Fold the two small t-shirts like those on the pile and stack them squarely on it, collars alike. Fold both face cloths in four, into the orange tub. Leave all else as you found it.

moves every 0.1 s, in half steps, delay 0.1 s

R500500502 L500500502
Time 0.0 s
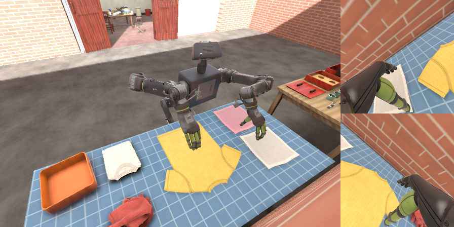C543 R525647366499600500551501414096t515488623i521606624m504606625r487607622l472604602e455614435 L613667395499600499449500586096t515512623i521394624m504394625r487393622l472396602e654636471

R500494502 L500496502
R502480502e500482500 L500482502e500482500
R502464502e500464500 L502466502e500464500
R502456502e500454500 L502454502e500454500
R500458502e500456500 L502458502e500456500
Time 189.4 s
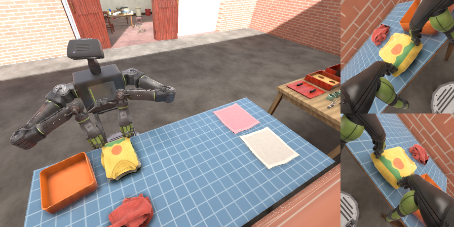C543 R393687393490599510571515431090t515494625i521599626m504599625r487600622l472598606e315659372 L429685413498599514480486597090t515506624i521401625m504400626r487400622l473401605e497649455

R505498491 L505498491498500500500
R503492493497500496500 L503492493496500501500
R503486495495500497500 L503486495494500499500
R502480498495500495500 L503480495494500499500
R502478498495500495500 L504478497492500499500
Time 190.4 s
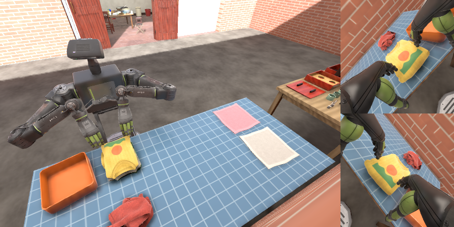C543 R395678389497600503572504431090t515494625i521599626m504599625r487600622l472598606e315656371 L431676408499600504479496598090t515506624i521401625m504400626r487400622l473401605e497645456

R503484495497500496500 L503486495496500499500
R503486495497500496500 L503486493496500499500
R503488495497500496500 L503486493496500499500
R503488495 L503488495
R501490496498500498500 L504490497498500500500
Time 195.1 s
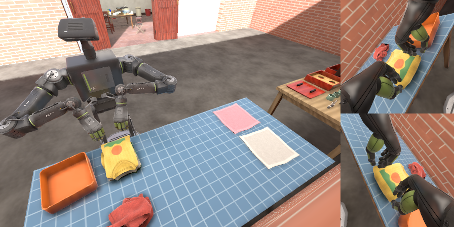C543 R399676393500600499585500447008t516533623i521556624m504557625r487559622l472561609e309643376 L426674406500600499502501600006t515463624i521443625m504442625r487441622l473439609e498633460

R500510510500496500500t499502501 L493510507500504500500t500502501
R499510508t500505498i500497499m500498499 L495510507
R497512509t500500501i500501500m500500501 L495512509500502500500
R494516511t500505499i500498500m500499500 L494514511
R492518513t501511497i499495498m500498499 L494518511
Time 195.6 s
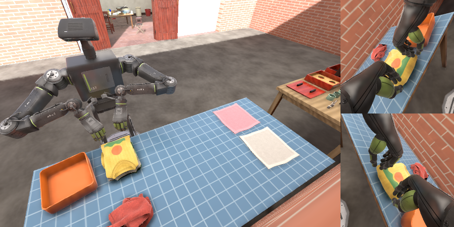C543 R399679395500600500586500449007t515536624i521557625m504558625r487559622l472561609e308645377 L424677408500600500505500600009t515465625i521442626m504441626r487441622l473439609e498636460

R494522511t500499500i500501500m500501500 L494522511
R495524509i500503501 L494524511
R497524507m500502501 L495524509
R499522504 L497524507
R498522502500500498500 L500522502
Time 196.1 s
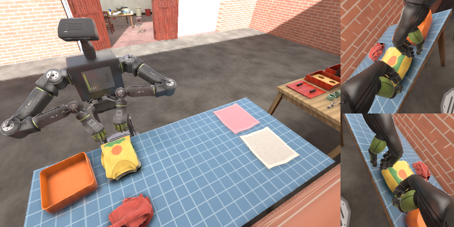C543 R398685397500600500586500449008t515535624i521558626m504558625r487559622l472561609e307648379 L423683411500600500505500600009t515465625i521442626m504441626r487441622l473439609e497640461

R500522500 L500520500498500500500
R500520500498500498500 L500520502
R500518502 L500520502498500500500
R498518502500500498500 L500520502496500501500
R500518500 L500518502
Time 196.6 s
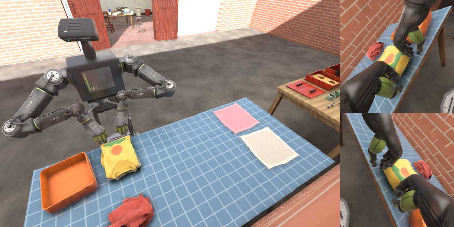C543 R398690397501600499586498449008t515535624i521558626m504558625r487559622l472561609e305650381 L423688410500600498505502600009t515465625i521442626m504441626r487441622l473439609e497643464

R500518500498500498500 L500518502498500500500
R500516502497500496500 L500518502498500500500e501504504
R498512502 L498512502
hold
hold
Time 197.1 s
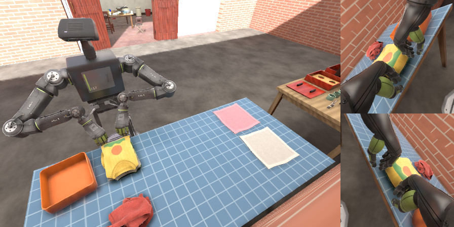C543 R397693397503600498586496449008t515535624i521558626m504558625r487559622l472561609e303652383 L423691411500600496505504600009t515465625i521442626m504441626r487441622l473439609e497645465

hold
R504500497 L502502498498500500500
R505500493 L505502493
R507500491 L507502491
R507502491500498498500 L506500489
R506502489 L506500489498500498500
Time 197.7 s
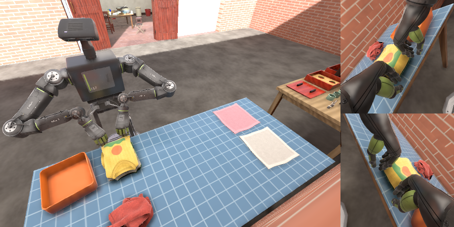C543 R399693395504600498586496450008t515535624i521558626m504558625r487559622l472561609e303652382 L424691409500600496505504600009t515465625i521442626m504441626r487441622l473439609e497644465

R504502489498500498500 L506502489
R506500489 L506502489498498500500
R506500489 L508502488
R506500489500500498500e501492496 L509502490498500500500
R506502489 L507500491
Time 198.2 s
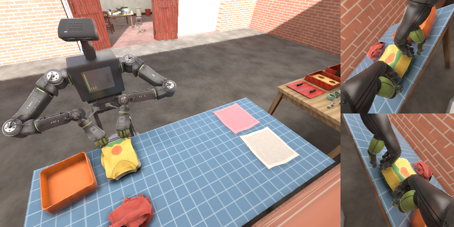C543 R401693392505600497586494450008t515535624i521558626m504558625r487559622l472561609e304651382 L426691405500600494504506600009t515465625i521442626m504441626r487442622l473439609e498644465

R505502491 L505500491498500500500
R505502493 L505502493498500500500
L504502497
hold
hold
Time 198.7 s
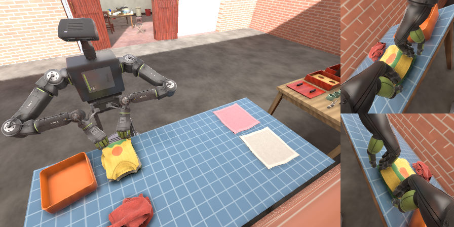C543 R402693390505600497586494450008t515535624i521558626m504558625r487559622l472561609e304650381 L427691404500600493504507600009t515465625i521442626m504441626r487442622l473439609e498644466

hold
R492496512t500488501i500512500m500514500r500508499l501509500 L492496512502500500500t500511500i500489500m500489500r501492499l501492500
R488490522501500504500t500482500i500515500m500519499r500514500l500514501 L485492521506500501500t500518500i500482500m500482500r501486500l499484500
R489484518503500504500t500484500i500516500m500514499l500513500 L489484518506500501500i500484500l499485500
R495480509503500504500m500508500r500511500l500510499 L497480509506498499500r500490500l499490499
R498472498503500504500l500506499 L504472499504498499500r499493500
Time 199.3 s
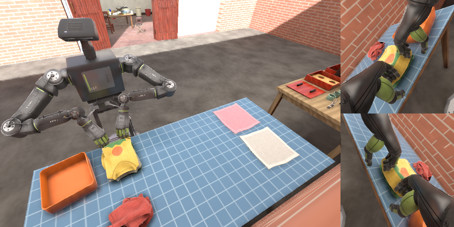C543 R399690393503600498586496450042t515518624i521575626m504575625r487573622l472576609e304649381 L425688407500600497503503600043t515482625i521424626m504424626r488427622l472422609e497642464

R499464492503502504500 L509464494504498499500e507468491
R498456486 L513458492504498499500e509464492
R499454482500504502500 L515454491502496500500e507466495
R499456480500504502500 L516456489502496500500e510468498
R501458480500504502500 L518458487500496500500
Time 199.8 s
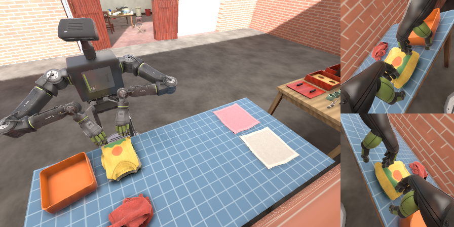C543 R399679389501600499585499447045t515517624i521577626m504577625r487577621l472579609e306643377 L429676405500600500501500600045t515483625i521423626m504423626r487423622l472421609e499634462

R500462476500504500500 L520464487500496500500
R502466475500504500500 L522466486500496500500
R502468473500504500500 L523470482500496500500
R503470471500504500500 L523472480500496500500
R503474469500506500500 L523476482500496500500
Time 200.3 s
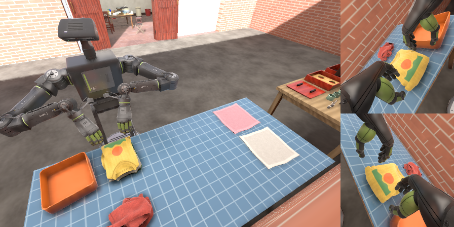C543 R400669382500600500583499444045t515517624i521577626m504577625r487577621l472579609e307638375 L435667400500600500497500600045t515483625i521423626m504423626r487423622l472421609e501628463

R503478471 L523478482500494500500
R504480473500504500500 L521480482
R504484477 L518484485500496500500
R502492488500502500500 L511492492
hold
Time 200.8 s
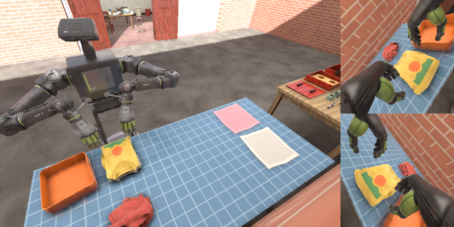C543 R401664375500600500581500441045t515517624i521577626m504577625r487577621l472579609e308635374 L440662396500600500493500600045t515483625i521423626m504423626r487423622l472421609e501625464

hold
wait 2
L500502500 B503501499
B511503498
B523506497
L504504497 B535509495
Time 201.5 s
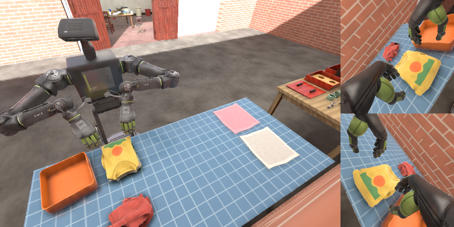C543 R402664373500600500581499441045t515517624i521577626m504577625r487577621l472579609e310635371 L441662394500600500494500600045t515483625i521423626m504423626r487423622l472421609e505625460

R505504495500500500500 B545512493
B550514492
B552514492
B551513492
B547512493
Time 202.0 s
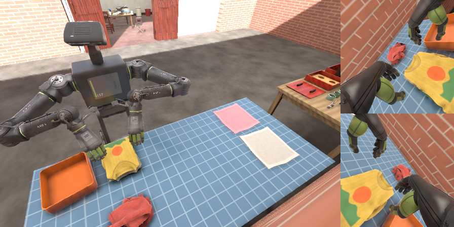C543 R418664353500600500579499439045t515517624i521577626m504577625r487577621l472579609e326635353 L458662372500600500496500600045t515483625i521423626m504423626r487423622l472421609e523625436

B540511494
B530508495
B519505497
hold
hold
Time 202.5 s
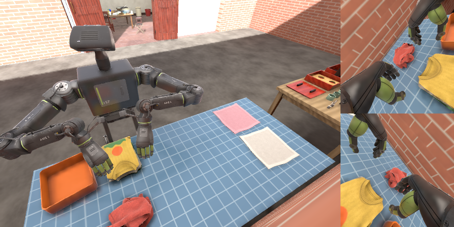C543 R428664339500600500578500437045t515517624i521577626m504577625r487577621l472579609e334635343 L468662358499600500498500600045t515483625i521423626m504423626r487423622l472421609e532625423

R498500500 L498500502 B500500500
R503500483 L504502487
R510500462 L509504470
R510498452 L508502464
R508496450 L508498462
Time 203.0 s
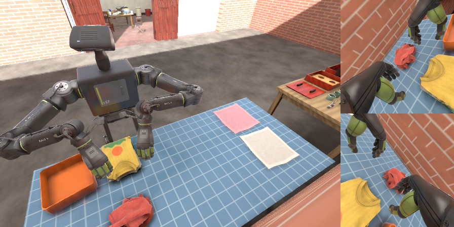C543 R428664334500600500578500437045t515517624i521577626m504577625r487577621l472579609e335635343 L469662354500600500498500600045t515483625i521423626m504423626r487423622l472421609e531626421

R509496446 L510498460
R511496441 L511500456
R512496437500502500500 L512500453
R510496436 L512500453
R510496440 L513500455
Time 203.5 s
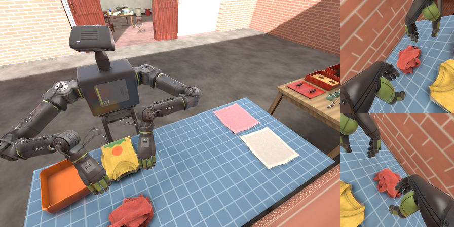C543 R431663317500600500578500437045t515517624i521577626m504577625r487577621l472579609e339634341 L472662342500600500498500600045t515483625i521423626m504423626r487423622l472421609e528626417

R510496440 L511500456500502498500
R511496443 L509498458
R510496448 L510498462e487490482
R509496454 L509500466
R506498461e517488493 L508500472
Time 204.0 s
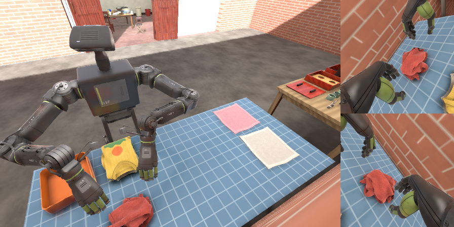C543 R434662301500600500577500437045t515517624i521577626m504577625r487577621l472579609e346634339 L475661330500600501499499600045t515483625i521423626m504423626r487423622l472421609e524624411

R504498477e510492496 L503500483
L501500496
hold
hold
hold
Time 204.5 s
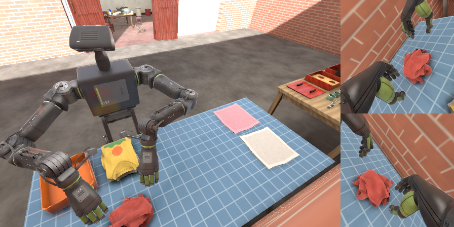C543 R435661297500600500577500437045t515517624i521577626m504577625r487577621l472579609e347633338 L476661327500600500499500600045t515483625i521423626m504423626r487423622l472421609e523624410

hold
hold
R499500504
hold
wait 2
L494508503500510498500t500495500i500503500m500502500r500503500l500503500
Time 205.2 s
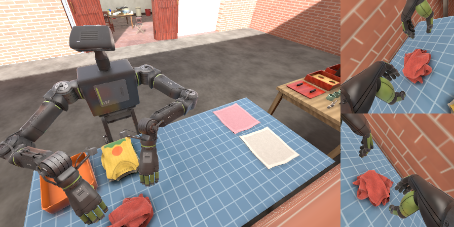C543 R435661297500600500577500437045t515517624i521577626m504577625r487577621l472579609e347633338 L476662327500600500499500600045t515483625i521423626m504423626r487423622l472421609e523624410

L487514504499520496500t501490499i500505499m500503499
L485520505499524494500t500495499i500503499m500502499
L482522503497526494500t500501500m500501500
L482526503497530494500i500499500
L484528503499532494500
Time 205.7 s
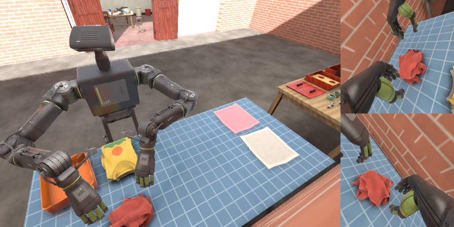C543 R435661297500600500577500437045t515517624i521577626m504577625r487577621l472579609e347633338 L472667327505600498522501598037t515479624i521427625m504426625r487426622l472424609e523627410

L484534501499534492500
L484538499497534492500t500501500
L484540499495534493500
L486540498495534493500
L486542498495536493500
